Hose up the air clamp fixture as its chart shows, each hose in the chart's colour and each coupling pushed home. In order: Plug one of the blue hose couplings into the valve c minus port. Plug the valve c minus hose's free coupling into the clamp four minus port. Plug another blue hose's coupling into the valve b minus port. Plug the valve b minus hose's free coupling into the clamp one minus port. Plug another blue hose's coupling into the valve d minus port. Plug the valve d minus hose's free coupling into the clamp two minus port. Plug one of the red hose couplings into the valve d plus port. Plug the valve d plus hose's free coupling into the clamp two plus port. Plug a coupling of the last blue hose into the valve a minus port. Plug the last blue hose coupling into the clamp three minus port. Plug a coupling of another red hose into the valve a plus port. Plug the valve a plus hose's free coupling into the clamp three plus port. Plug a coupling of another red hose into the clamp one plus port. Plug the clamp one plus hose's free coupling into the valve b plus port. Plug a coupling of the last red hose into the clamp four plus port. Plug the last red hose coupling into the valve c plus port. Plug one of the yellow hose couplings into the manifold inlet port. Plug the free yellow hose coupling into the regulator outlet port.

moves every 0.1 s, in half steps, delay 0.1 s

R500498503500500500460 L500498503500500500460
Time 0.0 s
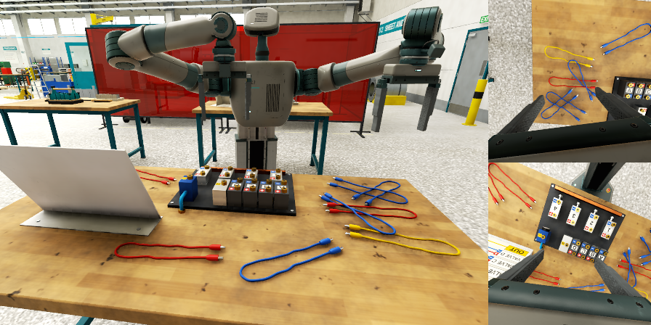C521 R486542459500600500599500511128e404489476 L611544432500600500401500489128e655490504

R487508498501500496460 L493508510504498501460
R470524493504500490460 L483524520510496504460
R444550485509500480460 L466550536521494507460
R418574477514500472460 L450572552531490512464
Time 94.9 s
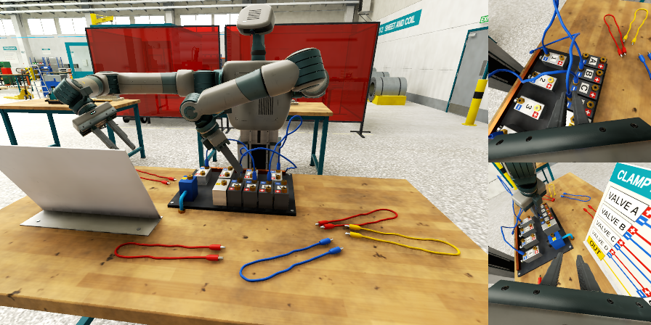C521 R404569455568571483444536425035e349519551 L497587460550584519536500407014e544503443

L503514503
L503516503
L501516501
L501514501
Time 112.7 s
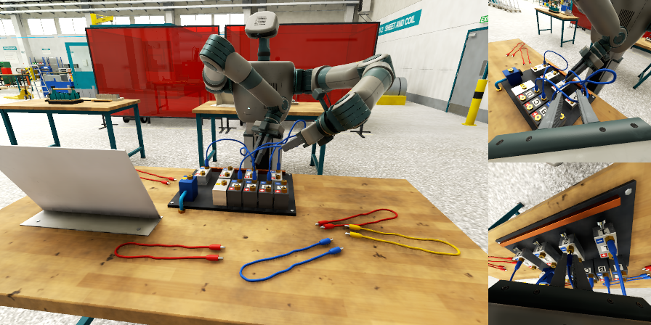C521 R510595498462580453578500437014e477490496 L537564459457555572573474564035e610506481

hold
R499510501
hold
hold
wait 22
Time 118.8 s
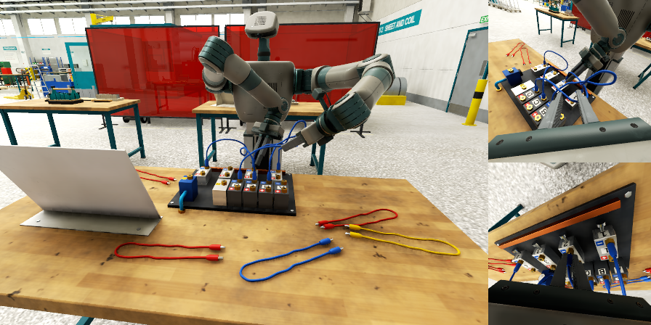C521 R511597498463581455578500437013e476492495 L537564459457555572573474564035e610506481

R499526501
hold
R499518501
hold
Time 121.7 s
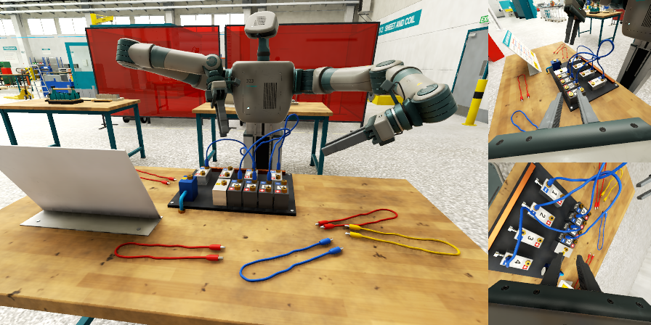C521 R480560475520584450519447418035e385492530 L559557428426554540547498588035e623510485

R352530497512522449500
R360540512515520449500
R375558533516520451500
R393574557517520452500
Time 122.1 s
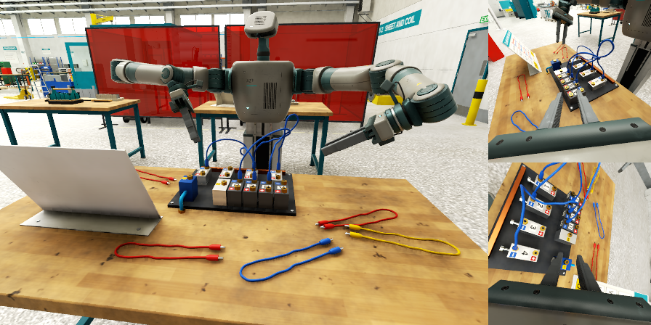C521 R454565474539579452493451413035e363509561 L559557428426554540547498588035e622510485

R406588576520518452500
R414596587522516451500
R419596588524516451500
R423596587526516452500
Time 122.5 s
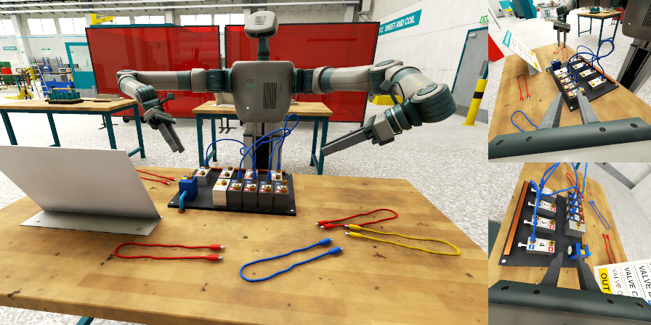C521 R437580486556570456471467410035e356520588 L559557428426554540547498588035e622510485

R434586573524514456500
R450574555523510461500
R470558535520506469500
R487544518514504480500
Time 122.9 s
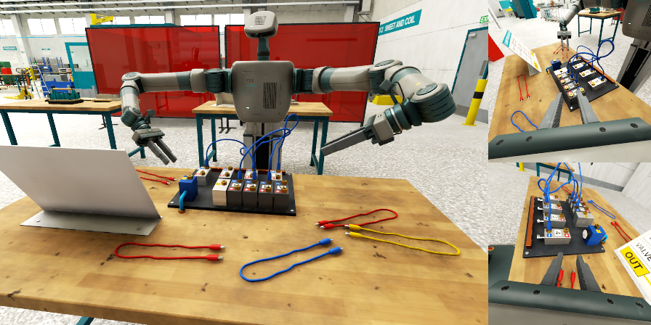C521 R425595499570559460457490410035e356523601 L559557428426555540547498588035e622510485

R497534508507502490500
R501524504
R501514501501500499500
R501506501
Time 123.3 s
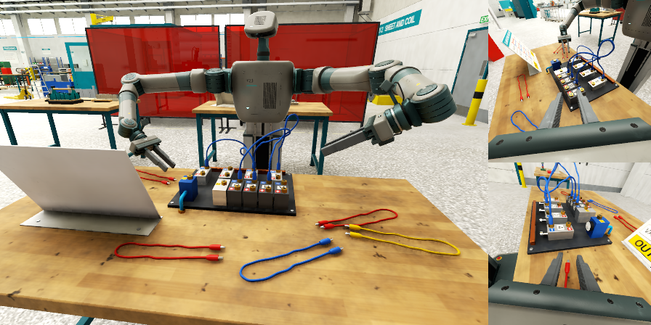C521 R423602501575554462455500411035e356525599 L559557428426555540547498588035e622510485

hold
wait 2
R503498503
hold
R506498503 L503498503
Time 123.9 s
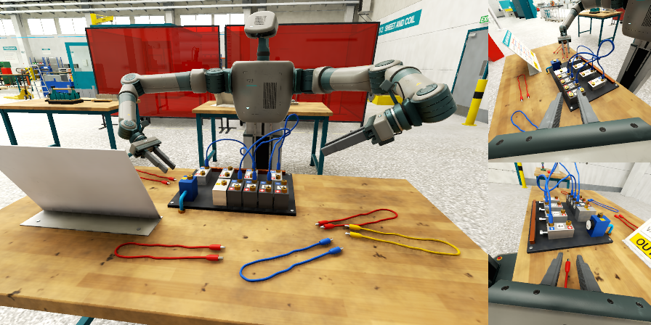C521 R423603501575555463455500411035e356525599 L559557428426555540547498588035e622510485

L504498504
hold
hold
hold
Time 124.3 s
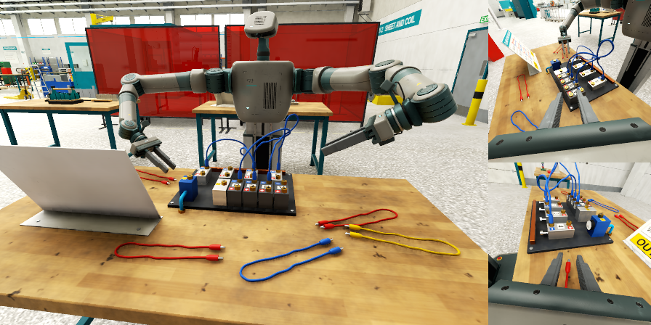C521 R423603501575555463455500411035e356525599 L559557428426555540547498588035e622510485

R506510500
R510524499
R510540499
R510544499500498500500
R506540500
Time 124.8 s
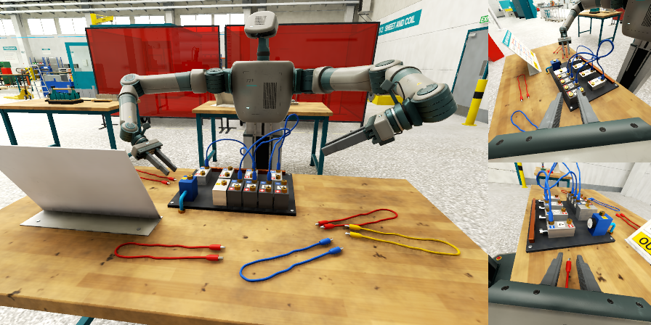C521 R424607500575554463455500411035e356526596 L559557428426555540547498588035e622510485

R503530500
R503518503e500502480
hold
hold
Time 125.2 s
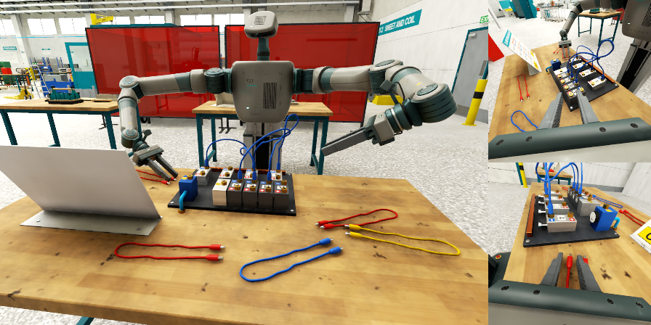C521 R425613500576554464456501410035e356528593 L559557428426555540547498588035e622510485

R501498501499500501466
hold
hold
hold
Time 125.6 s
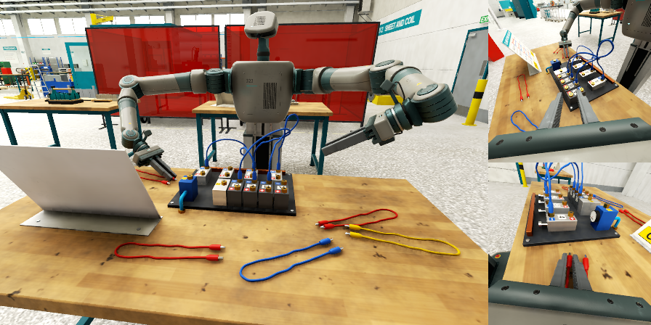C521 R425614500575554463456500410014e356527592 L559557428426555540547498588035e622510485

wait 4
R500496500
hold
hold
hold
R501484501
R501468501504502499500
R501440499511506497500
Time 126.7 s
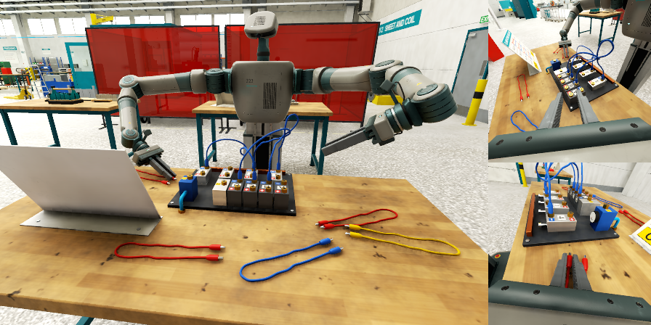C521 R424612500575555463456500410014e356527593 L559557428426555540547498588035e622510485

R501416496520510495500
R501390490530516493500
R502372484541522490500
R500358480547526490500
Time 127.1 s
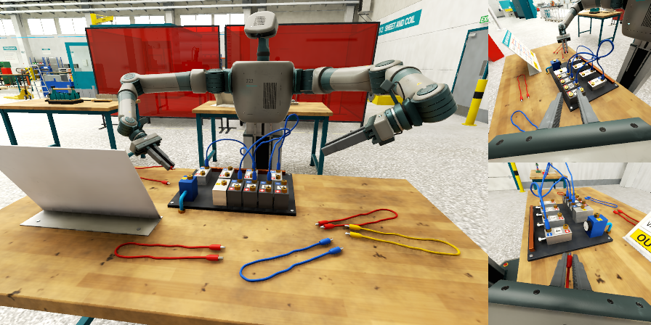C521 R424598499575557465450513414014e356524597 L559557428426555540547498588035e622510485

R502350479551528489500
R500346477551530489500
R500346477551532489500
R500346475552532491500
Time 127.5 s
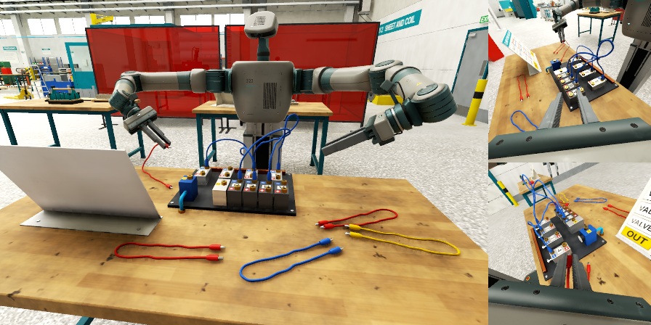C521 R424572495573562470439540432014e355521598 L559557428426555540547498588035e622510485

R499350470552532491500e505460439
R500354458551534492500e509448421
R499362445550534493500e515438407
R499370428550534496500
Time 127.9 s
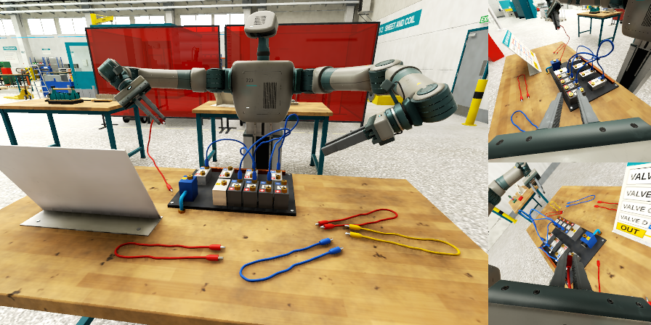C521 R423547488571566476431560460014e356515589 L559557428426555540547498588035e622510485

R499376414550536496500
R502384405550536496500
R511392403548538498500
R533410406547538499500
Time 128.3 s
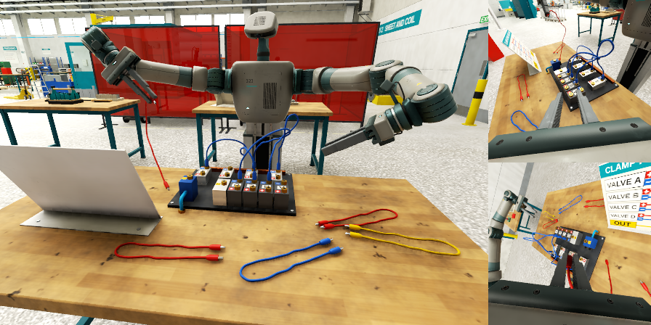C521 R422526473569570482428569495014e361502570 L559557428426555540547498588035e622510485

R557434410547538499500e573422380
R587460414545540500500
R610482417547540502500
R624494420545540503500
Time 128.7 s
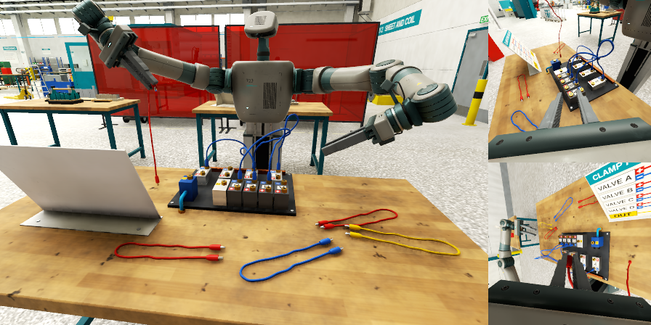C521 R432515457566574488431566531014e372489549 L559557428426555540547498588035e623510485

R631502422545540503500
R629512423542542503500
R625522425542542503500e615472398
R615542426544542505500
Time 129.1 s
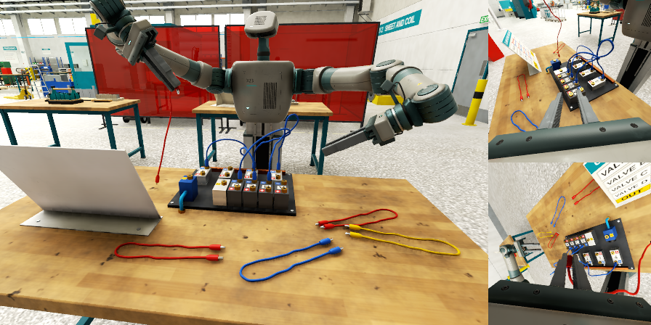C521 R454516443562578494442551563014e388481531 L559557428426554540547498588035e623510485

R607562426542544506500
R600580424541544507500 L500498503
R595590426541544507500
R590596431540544509500
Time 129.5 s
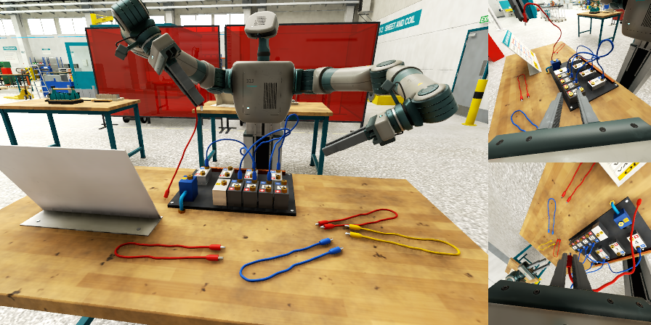C521 R473527430559581500459530586014e408480515 L560557428426554540547498588035e623510485

R587600440538542507500
R577610458532538507500
R564620479527532507500
R547626507517522506500
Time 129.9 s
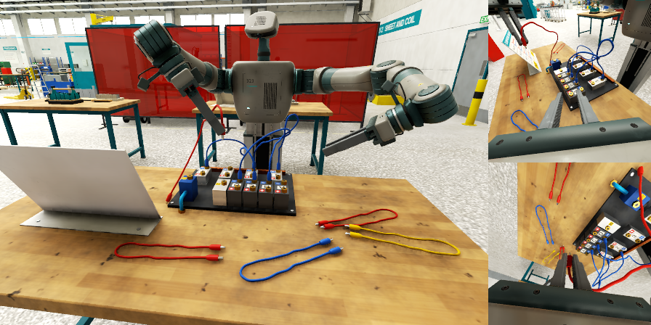C521 R488545419555583505481507598014e429489501 L560558427426554540547498588035e623510485

R532624536511512503500
R519610571504506501500e445520512
R512592595e425504526
R506578612e419492535
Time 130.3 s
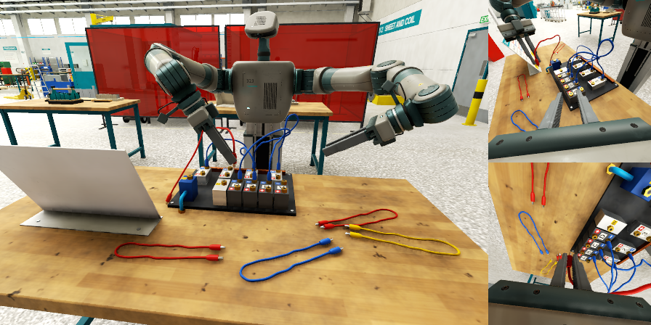C521 R494567425554584506489500599014e427496500 L560558427426554540547498588035e623510485

R503572615
R502570596
R499568568
R501556538
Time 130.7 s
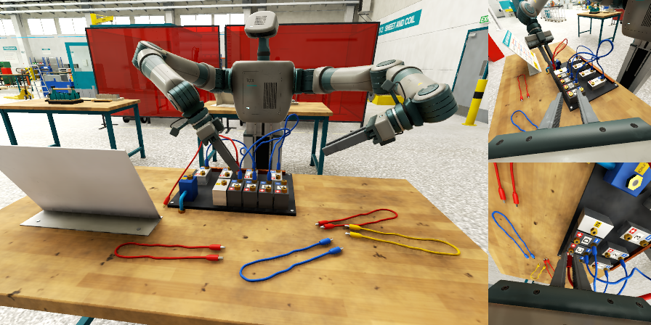C521 R495580443554584505489501599014e413494506 L560557428426554540547498588035e623510485

R498546518
R500528508
hold
hold
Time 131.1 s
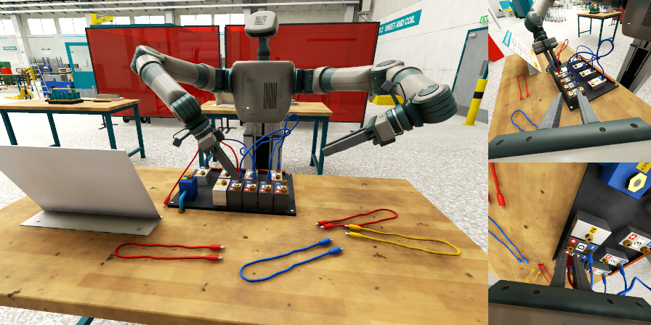C521 R495587446554584506489500599014e411498506 L560558427426554540547498588035e623510485

hold
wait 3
R497498503
hold
hold
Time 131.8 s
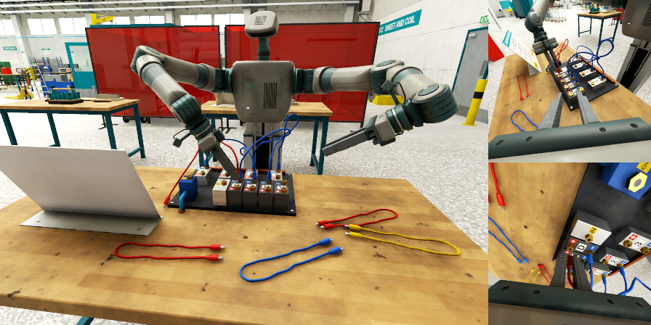C521 R495588446554584506489500599014e411498506 L560557428426554540547498588035e623510485

R497498503
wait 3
R499502501
R499508501
R499514501
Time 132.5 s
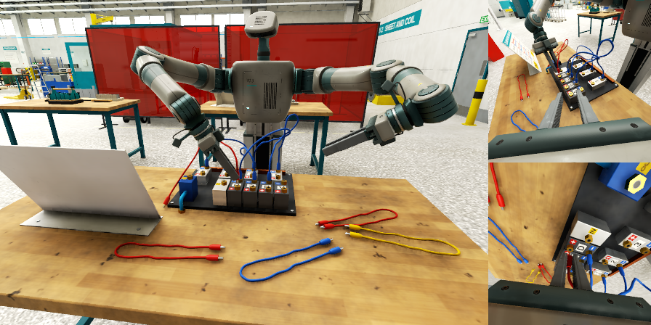C521 R494588446554584506489500599014e411498506 L560557428426554540547498588035e623510485

R499516501
R500516503
R500514503
hold
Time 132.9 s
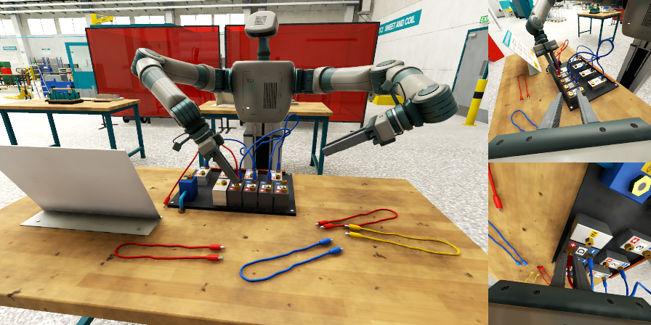C521 R494591446554584506489500599014e411500506 L560557428426554540547498588035e623510485

hold
hold
R499508501
R499514501
R499520501
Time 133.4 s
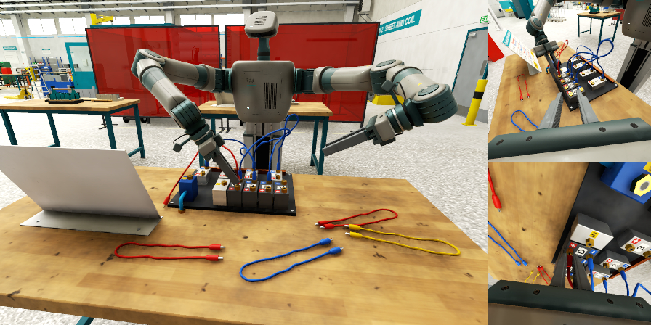C521 R495591446554584506489500599014e411501506 L560557428426554540547498588035e623510485

R497524503
R496524501
R496528501
hold
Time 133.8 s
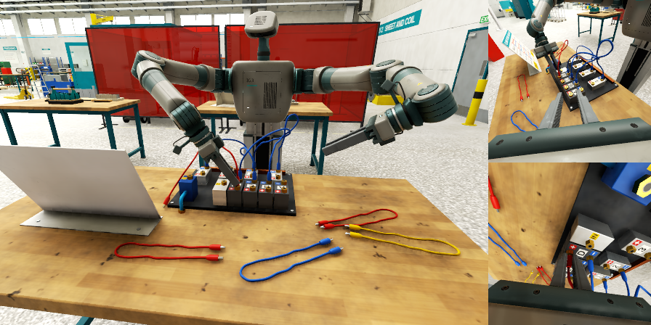C521 R495593446555583506489501599014e411502505 L560557428426554540547498588035e623510485

hold
hold
R497508503
R497500503500500503510
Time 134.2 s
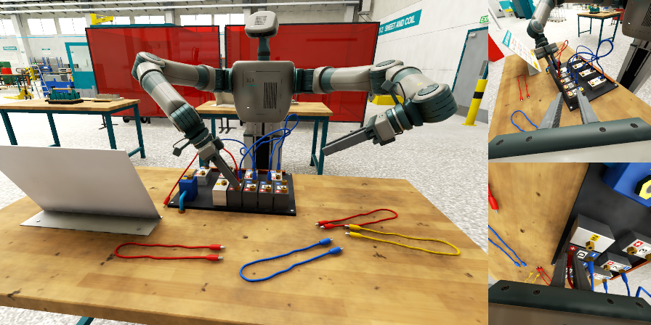C521 R495594446555583506489500599014e411504505 L560557428426554540547498588035e622510485

R497498503500500503509
R499490501
R490476501
R479462501
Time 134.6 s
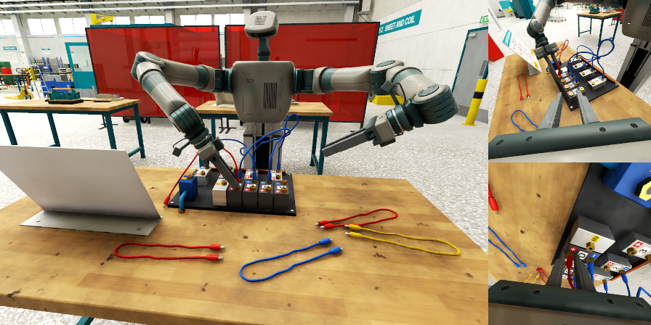C521 R494594446554584506489500599023e411503505 L559558427426554540547498588035e623510485

R465440498
R452424497499498501500
R443408494496494504500
R439402495494486508512
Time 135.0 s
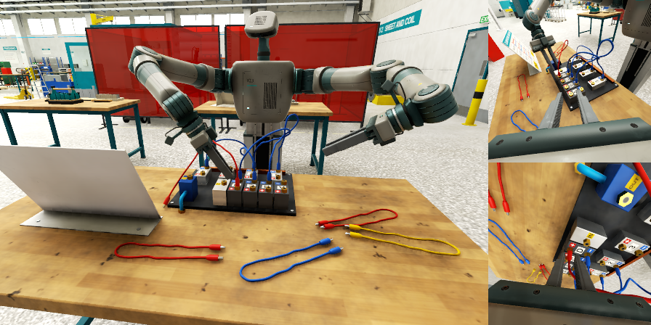C521 R488584445554584506488501599023e408498508 L560557428426554540547498588035e623510485

R436394490489476514500
R436394484484464521500
R432408471481456527500
R431434464481450530500
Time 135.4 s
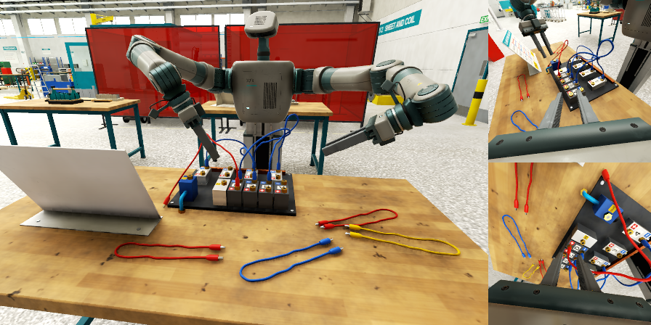C521 R477566442545589507473506596035e407489512 L559557428426554540547498588035e623510485

R435488463483446531500
R445542467483444531500
R456594476486444531500e556538457
R466626480488444531500
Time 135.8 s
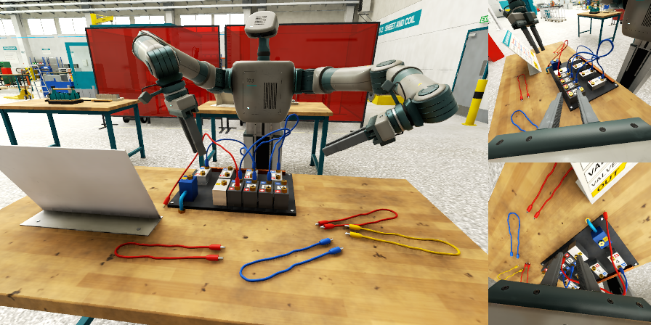C521 R467565436526596509443508582035e414486509 L560557428426554540547498588035e623510485

R473638484491444531500
R477636489494444531500
R482616496497448528500
R483594503498454524500e537564472
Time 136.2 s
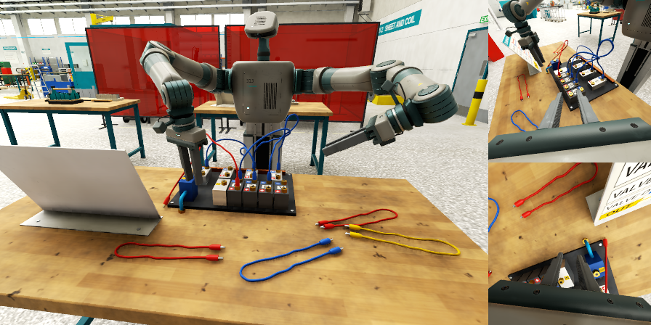C521 R462588433505599510419498558035e422494502 L560557428426554540547498588035e623510485

R484566510500466517500e519550485
R486546514500478511500e507534493
R489528514e503518497
R490516513e499514499
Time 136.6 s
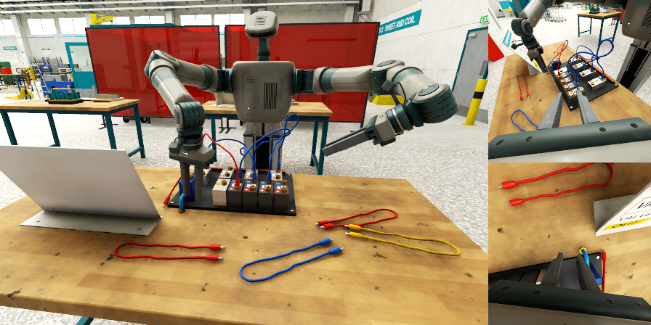C521 R460600434493599510409490541035e426502499 L560557428426554540547498588035e623510485

R494508508499498501500
hold
hold
hold
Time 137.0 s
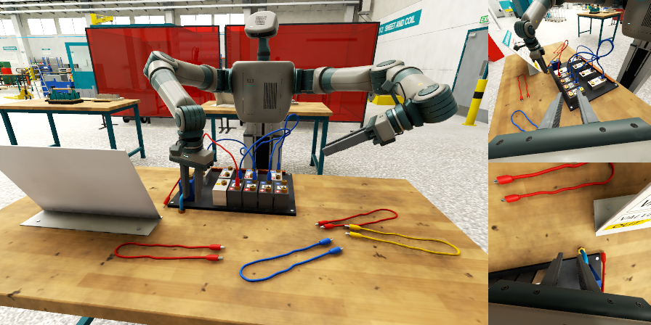C521 R459602435492599510409489540035e425503499 L560557428426554540547498588035e623510485

R477492514497508497500
R450486526497518494500
R419480540494528491500
R402480549494534489500
R398480550493536490500e385502566
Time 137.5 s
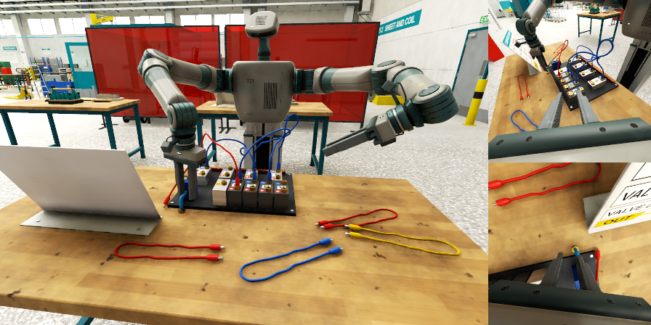C521 R452600438495600508412492547035e417500503 L560558427426554540547498588035e623510485

R406484547493534490500e393512566
R432500536496524493500
R460514522499514496500
R484522510
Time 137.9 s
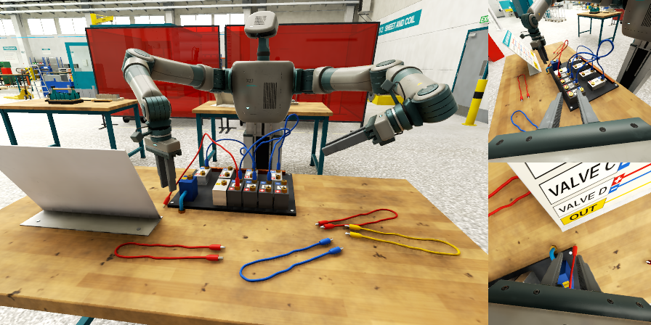C521 R436598446503600504423499564035e398500515 L559557428426554540547498588035e623510485

R496522504
R499514501
R500506503
hold
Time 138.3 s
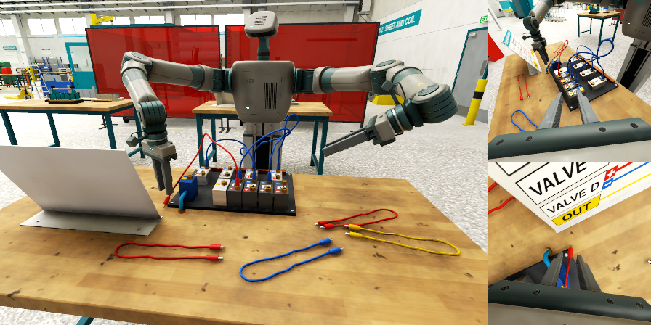C521 R434602447503600505425500566035e396502516 L560558427426554540547498588035e623510485

hold
hold
hold
R500510503
R499524504
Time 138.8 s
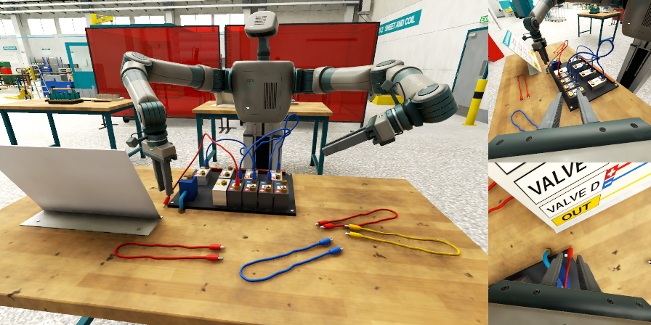C521 R434602447503600505425500566035e396503516 L560557428426554540547498588035e623510485

R499538504
R499544504
R500540503
R500530503
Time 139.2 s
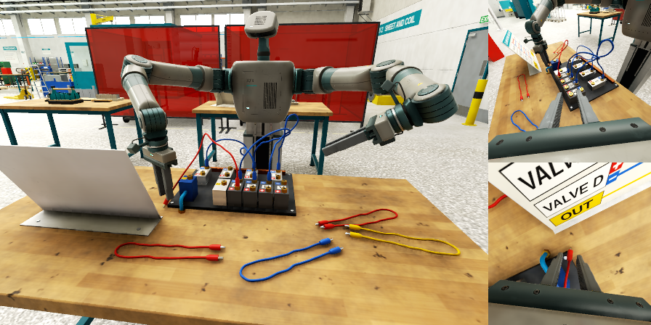C521 R434608447503600505425499566035e396506515 L560557428426554540547498588035e623510485

hold
R499506501
hold
R499498501500500500466
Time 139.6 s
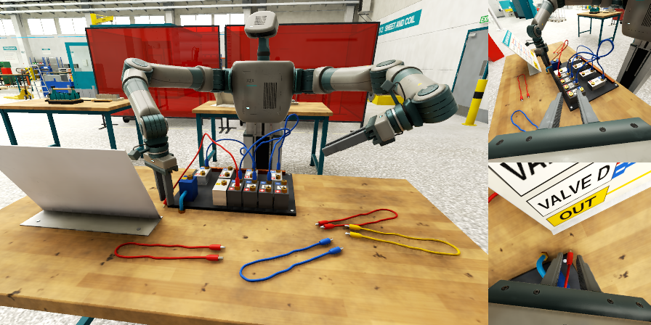C521 R434612447503600505425499566035e397508514 L559557428426554540547498588035e623510485

hold
hold
hold
hold
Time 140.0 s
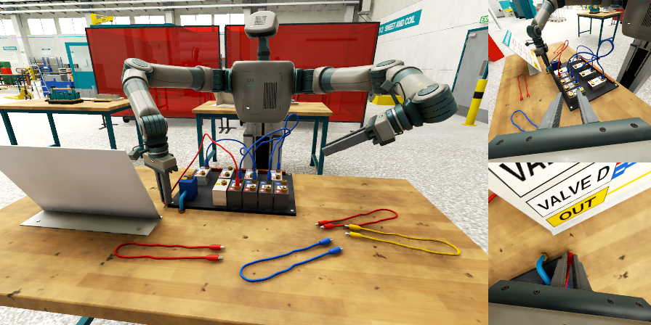C521 R434612447503600505425499566013e397508514 L560557428426554540547498588035e623510485

hold
R500484503
R501466504500500497500
R508438506500504494500
R517416511500510492500
R532394519503516489500e493452515
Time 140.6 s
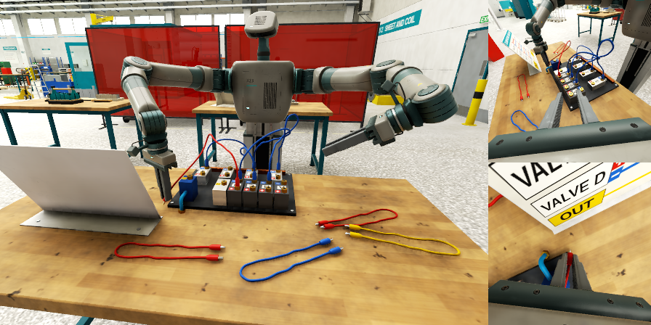C521 R434607447505600505425500566013e396506515 L559557428426554540547498588035e623510485

R546378524504520484500e493442521
R561366530506522480500
R566362533506524480500
R570360535507524479500
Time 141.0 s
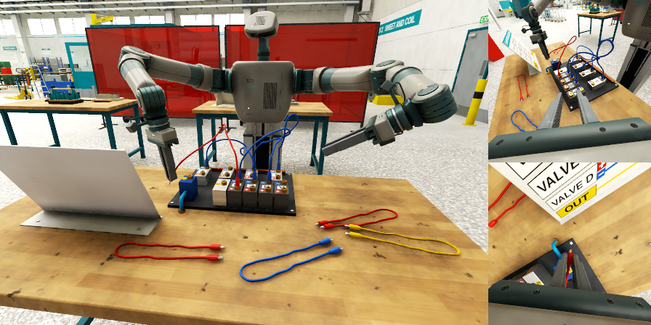C521 R441588451513599505433505574013e393496520 L560557428426554540547498588035e623510485

R573360537507524479500
R577366539509524480500
R583378542509524480500
R597406547510524479500e511460509
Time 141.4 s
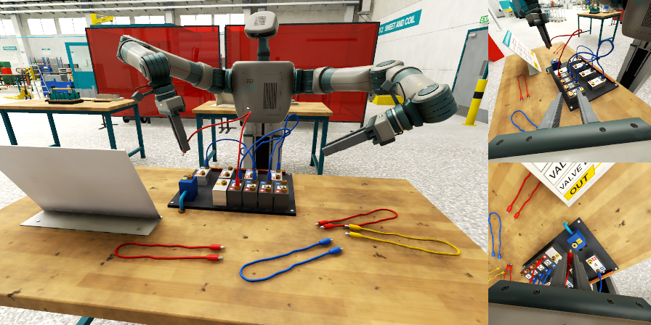C521 R454564456526597505446510583013e392486525 L559557428426554540547498588035e623510485

R613436555510524479500
R627470560513522479500
R634496565513522479500
R628528562513522479500
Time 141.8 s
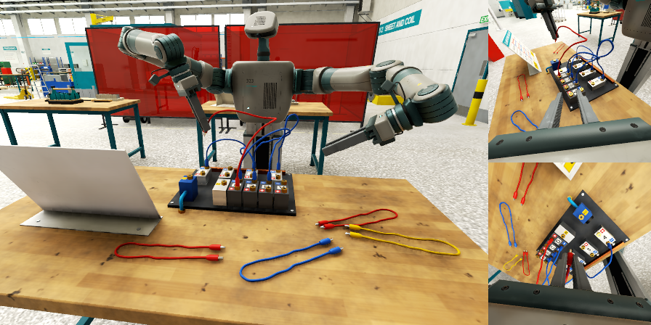C521 R472551465537593506459511591013e393479527 L560557428426554540547498588035e623510485

R620556556511522477500
R606588550513522479500
R593610546513522479500
R583622542513522479500
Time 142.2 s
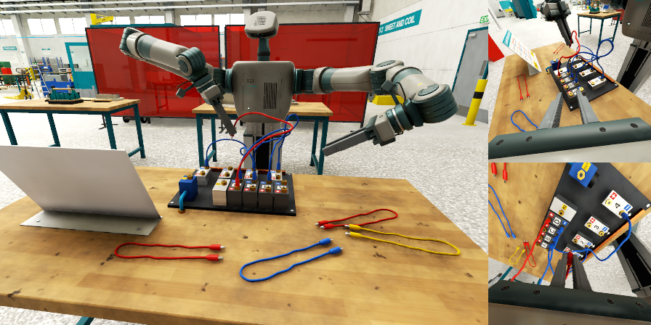C521 R493559474549587507473507596013e396482523 L560557428426554540547498588035e623510485

R575624539513520479500e517572458
R558612530511518483500e514570463
R538600522509514486500e514568469
R521578513e509558477
